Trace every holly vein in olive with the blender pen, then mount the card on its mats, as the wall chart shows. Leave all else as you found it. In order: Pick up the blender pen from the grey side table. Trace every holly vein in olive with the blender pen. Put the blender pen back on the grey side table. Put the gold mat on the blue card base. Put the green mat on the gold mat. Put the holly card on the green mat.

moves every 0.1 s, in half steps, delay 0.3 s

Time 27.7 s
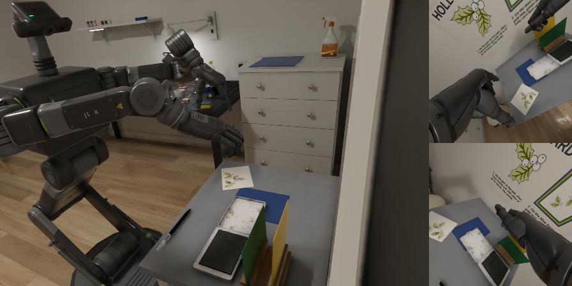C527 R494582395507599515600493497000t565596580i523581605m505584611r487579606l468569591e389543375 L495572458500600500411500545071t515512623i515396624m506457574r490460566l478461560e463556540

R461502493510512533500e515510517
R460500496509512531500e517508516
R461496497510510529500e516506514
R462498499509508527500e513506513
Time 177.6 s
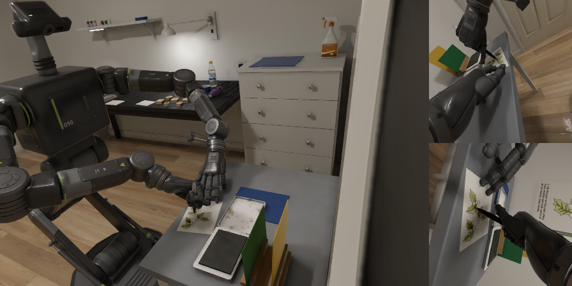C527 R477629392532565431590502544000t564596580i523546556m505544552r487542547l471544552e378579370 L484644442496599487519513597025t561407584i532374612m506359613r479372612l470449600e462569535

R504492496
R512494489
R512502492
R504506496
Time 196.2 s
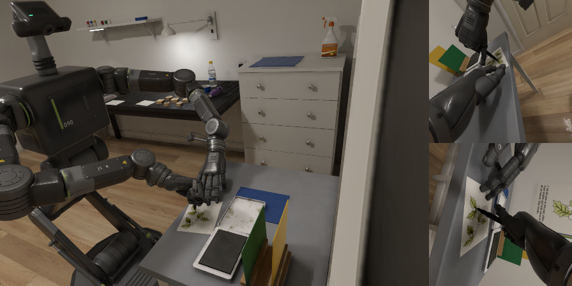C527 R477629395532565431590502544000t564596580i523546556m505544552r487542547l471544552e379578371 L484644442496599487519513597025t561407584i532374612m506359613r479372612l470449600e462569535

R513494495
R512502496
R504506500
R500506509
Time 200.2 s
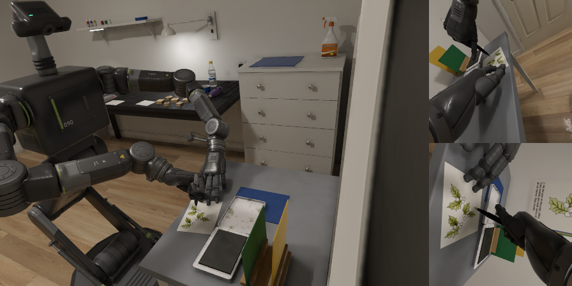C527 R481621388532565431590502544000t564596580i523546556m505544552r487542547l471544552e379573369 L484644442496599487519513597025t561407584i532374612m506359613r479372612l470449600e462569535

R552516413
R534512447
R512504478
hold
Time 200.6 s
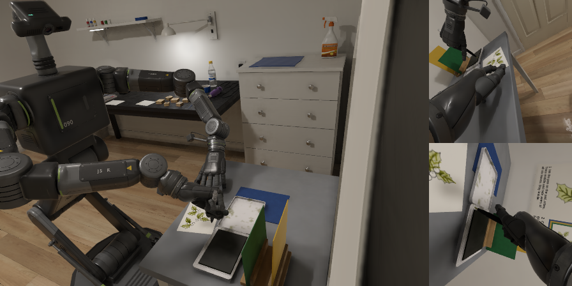C527 R494622368532565431590502543000t564596580i523546556m505544552r487542547l471544552e383570372 L484644442496599487519513597025t561407584i532374612m506359613r479372612l470449600e462569535

R498498501
hold
hold
hold
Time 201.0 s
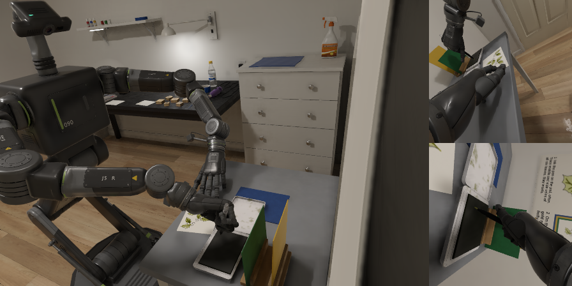C527 R498623361532565431590502544000t564596580i523546556m505544552r487542547l471544552e386571374 L484644442496599487519513597025t561407584i532374612m506359613r479372612l470449600e462569535

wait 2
R498504501
R498508501
hold
R497502499
hold
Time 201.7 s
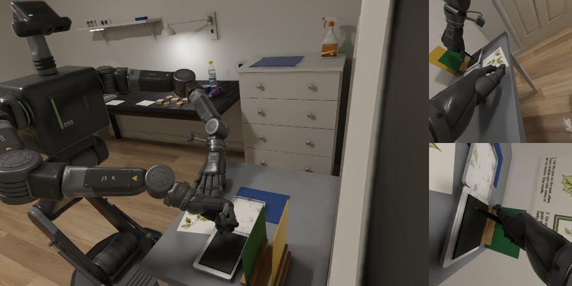C527 R498624362532565431590502544000t564596580i523546556m505544552r487542547l471544552e386571374 L484644442496599487519513597025t561407584i532374612m506359613r479372612l470449600e462569535

hold
hold
hold
hold
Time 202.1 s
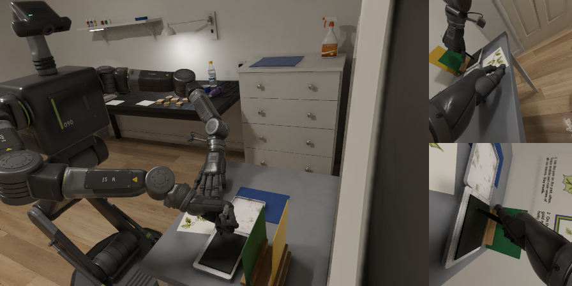C527 R498625362532565431590502544000t564596580i523546556m505544552r487542547l471544552e386571374 L484644442496599487519513597025t561407584i532374612m506359613r479372612l470449600e462569535

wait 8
R500492500
R496482506
R477480534
R454484564
R440492582
R440498584e475506481
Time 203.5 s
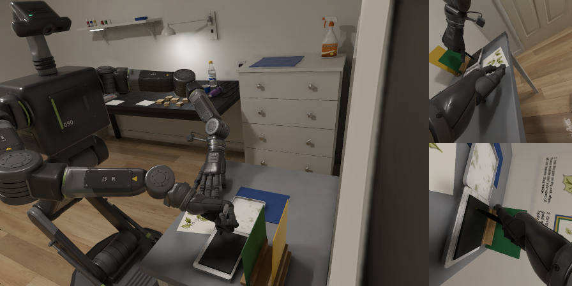C527 R498623362532565431590502544000t564596580i523546556m505544552r487542547l471544552e386571374 L484644442496599487519513597025t561407584i532374612m506359613r479372612l470449600e462569535

R444518580
R452534569
R468536543
R487522518
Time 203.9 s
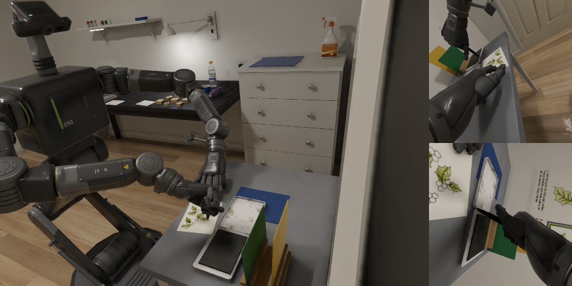C527 R488622377533565431590501544000t564596580i523546556m505544552r487542547l471544552e380572369 L484644442496599487519513597025t561407584i532374612m506359613r479372612l470449600e462569535

R497510504
hold
hold
hold
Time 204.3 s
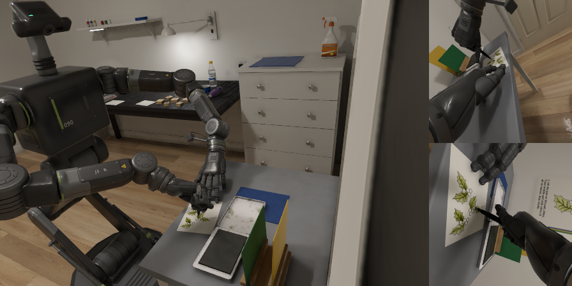C527 R481628386533565431590502544000t564596580i523546556m505544552r487542547l471544552e378576369 L484644442496599487519513597025t561407584i532374612m506359613r479372612l470449600e462569535

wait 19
R499502498
R499506498
R503504501
R506500504
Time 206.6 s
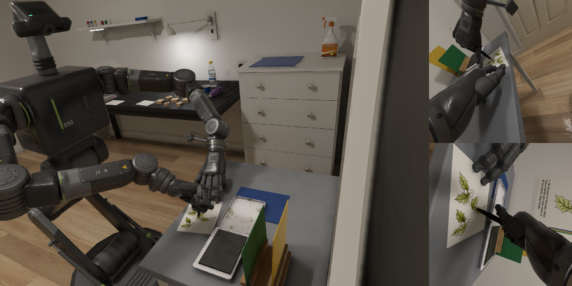C527 R481628386532565431590502544000t564596580i523546556m505544552r487542547l471544552e379577370 L484644442496599487519513597025t561407584i532374612m506359613r479372612l470449600e462569535

R510500502
R512500501
R509496500
R502492499
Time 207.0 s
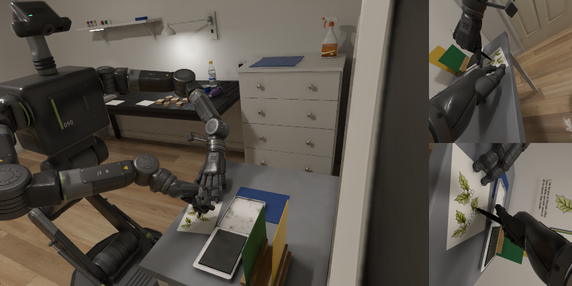C527 R482629386532565431590502544000t564596580i523546556m505544552r487542547l471544552e379577370 L484644442496599487519513597025t561407584i532374612m506359613r479372612l470449600e462569535

R490492498
R481494498
R483500497
R491506500
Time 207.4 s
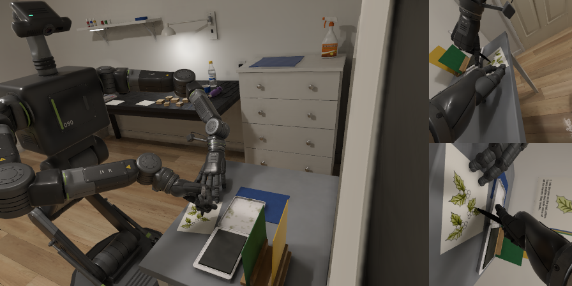C527 R484629386532565431590502544000t564596580i523546556m505544552r487542547l471544552e380577371 L484644442496599487519513597025t561407584i532374612m506359613r479372612l470449600e462569535

R497506504
R497502508
R494500510
R492500511
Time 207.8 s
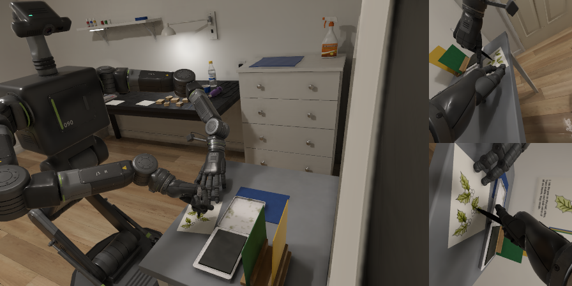C527 R481629386533565431590502544000t564596580i523546556m505544552r487542547l471544552e378577370 L484644442496599487519513597025t561407584i532374612m506359613r479372612l470449600e462569535

R493496508
R497492504
R505492497
R510494493
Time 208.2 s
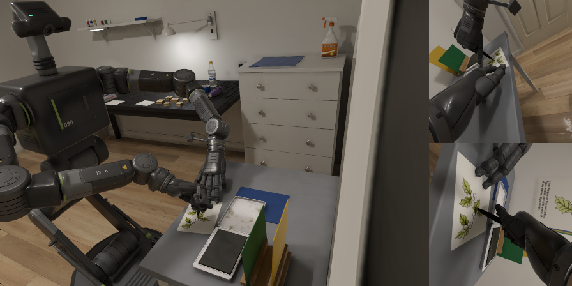C527 R480629388532565431590502544000t564596580i523546556m505544552r487542547l471544552e379578370 L484644442496599487519513597025t561407584i532374612m506359613r479372612l470449600e462569535

R508502494
R503506496
R504506500
R507500501e510494506
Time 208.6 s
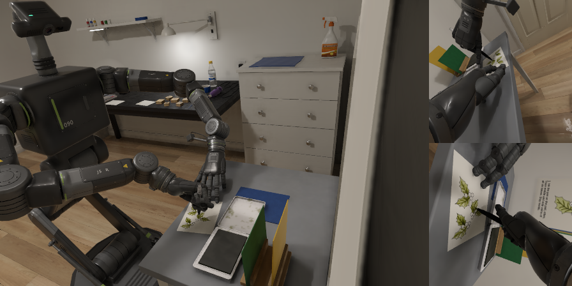C527 R482628388532565431590502544000t564596580i523546556m505544552r487542547l471544552e379577370 L484644442496599487519513597025t561407584i532374612m506359613r479372612l470449600e462569535

R509500504
R511498504
R509496504
R504492503
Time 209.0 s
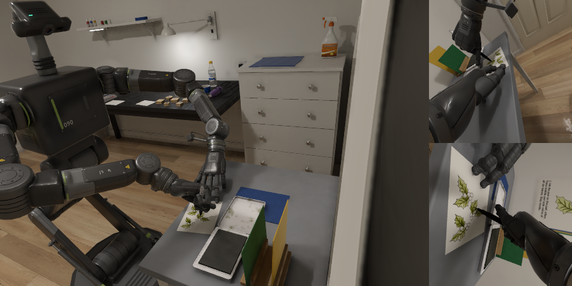C527 R483629388532565431590502544000t564596580i523546556m505544552r487542547l471544552e380577371 L484644442496599487519513597025t561407584i532374612m506359613r479372612l470449600e462569535

R492492497
R480494492
R483500493
R490506498
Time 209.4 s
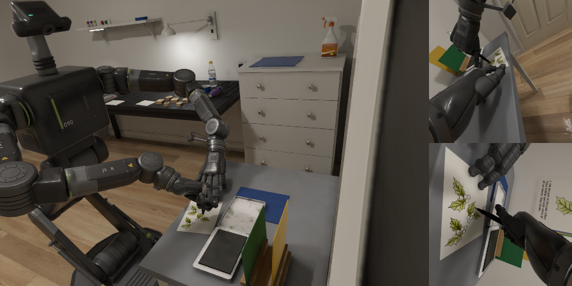C527 R484629388532565431590502544000t564596580i523546556m505544552r487542547l471544552e382577372 L484644442496599487519513597025t561407584i532374612m506359613r479372612l470449600e462569535

R495504507
R493500513
R492496511
R496492506
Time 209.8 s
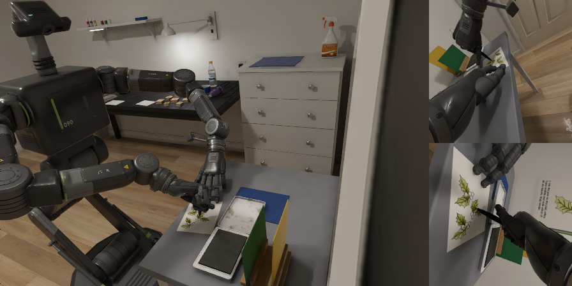C527 R482629387533565431590502544000t564596580i523546556m505544552r487542547l471544552e379577370 L484644442496599487519513597025t561407584i532374612m506359613r479372612l470449600e462569535

R506492499
R513496495
R509502495
R503506496
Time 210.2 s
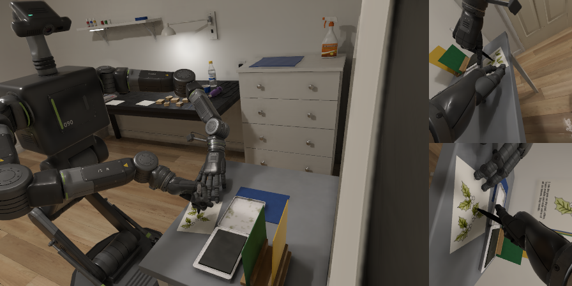C527 R481628389532565431590502544000t564596580i523546556m505544552r487542547l471544552e379577371 L484644442496599487519513597025t561407584i532374612m506359613r479372612l470449600e462569535

R500504504
R500500509
R500496509
R500492504
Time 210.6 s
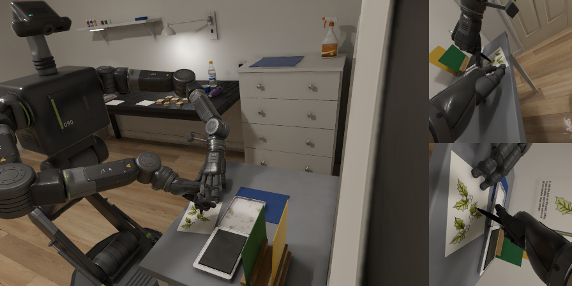C527 R483629389532565431590502544000t564596580i523546556m505544552r487542547l471544552e380577371 L484644442496599487519513597025t561407584i532374612m506359613r479372612l470449600e462569535

R499488503
R503484496
R515468468
R529452443
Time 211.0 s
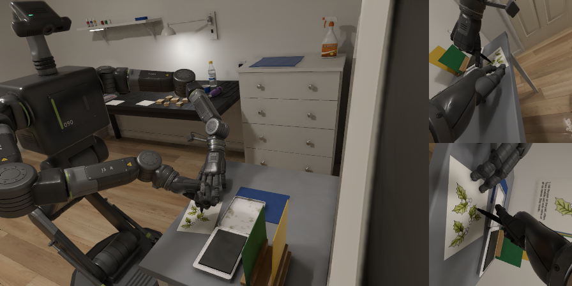C527 R483628390532565431590502544000t564596580i523546556m505544552r487542547l471544552e381578372 L484644442496599487519513597025t561407584i532374612m506359613r479372612l470449600e462569535

R522460451e503468492
hold
R498496496
hold
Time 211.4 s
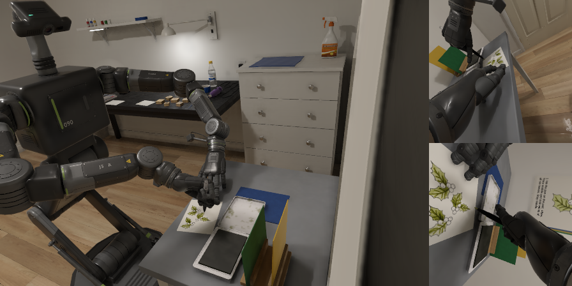C527 R486623384532565431590502544000t564596580i523546556m505544552r487542547l471544552e381574371 L484644442496599487519513597025t561407584i532374612m506359613r479372612l470449600e462569535

hold
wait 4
R520500459
R542500418
R553506397l499500499
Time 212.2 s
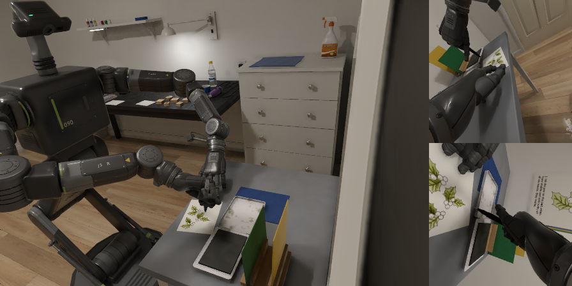C527 R487621382532565431590502544000t564596580i523546556m505544552r487542547l471544552e382572370 L484644442496599487519513597025t561407584i532374612m506359613r479372612l470449600e462569535

R548516409
R529518443
R510512479l500501499
R499508498
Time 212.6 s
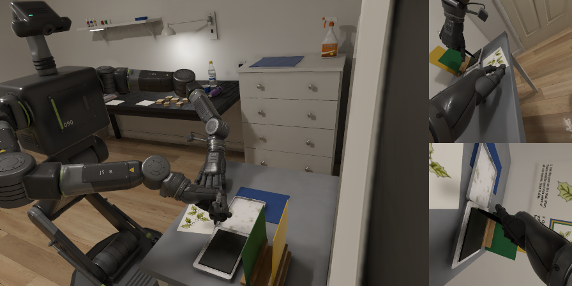C527 R496622367532565431590502543000t564596580i523546556m505544552r487542547l471543552e384571372 L484644442496599487519513597025t561407584i532374612m506359613r479372612l470449600e462569535

hold
hold
hold
hold
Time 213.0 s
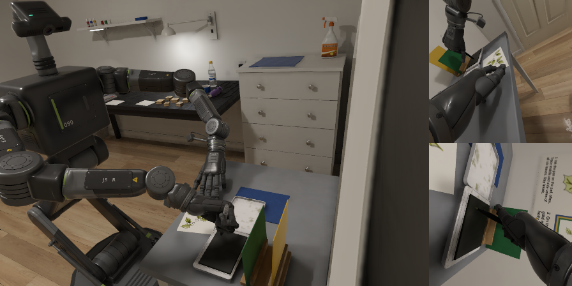C527 R498624361532565431590502544000t564596580i523546556m505544552r487542547l471543552e386572374 L484644442496599487519513597025t561407584i532374612m506359613r479372612l470449600e462569535

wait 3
R498490501
R495482507
R478478531e485488483
R458484559e475494477
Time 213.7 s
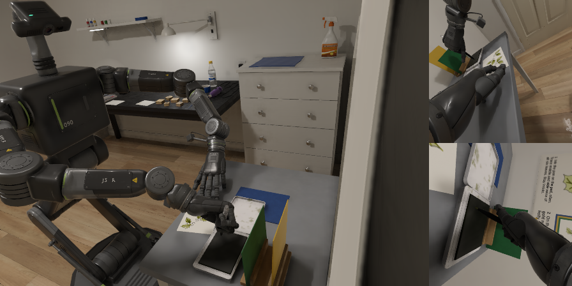C527 R498625361532565431590502544000t564596580i523546556m505544552r487542547l471543552e386572374 L484644442496599487519513597025t561407584i532374612m506359613r479372612l470449600e462569535

R446490574e470502477
R445498577e476510483
R448518574e482522491
R455538565e488530499
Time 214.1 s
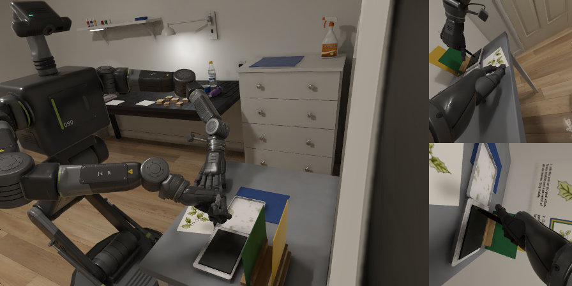C527 R494622368533565431590502544000t564596580i523546556m505544552r487542547l471543552e383570371 L484644442496599487519513597025t561407584i532374612m506359613r479372612l470449600e462569535

R471536539
R489522514
R498508501
hold
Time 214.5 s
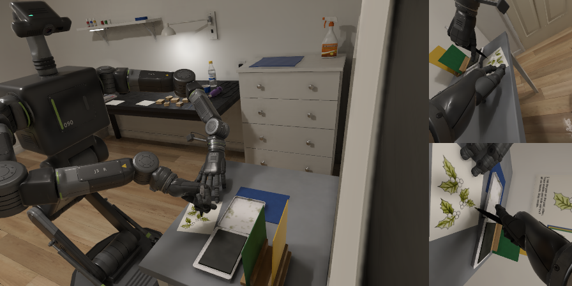C527 R483626383533565431590502544000t564596580i523546556m505544552r487542547l471543552e379574369 L484644442496599487519513597025t561407584i532374612m506359613r479372612l470449600e462569535

hold
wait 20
R498504501
R498508501
R503506501
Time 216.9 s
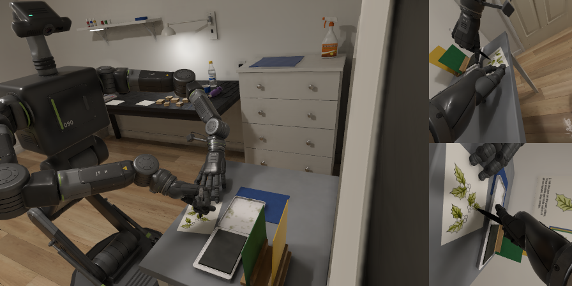C527 R483628384532565431590502544000t564596580i523546556m505544552r487542547l471543552e379576370 L484644442496599487519513597025t561407584i532374612m506359613r479372612l470449600e462569535

R509500500
R513500498
R513500495
R512500494
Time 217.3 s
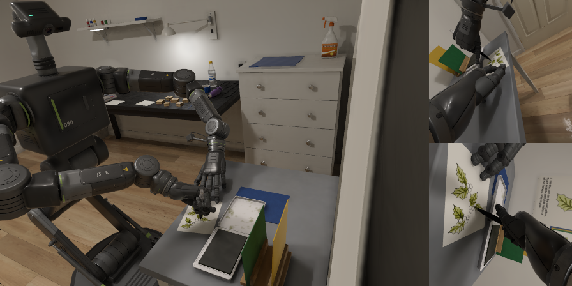C527 R483629384532565431590502544000t564596580i523546556m505544552r487542547l471543552e379577370 L484644442496599487519513597025t561407584i532374612m506359613r479372612l470449600e463569535

R512500494
R512500494
R512498494i500501499m500501500r500501501
R508494494
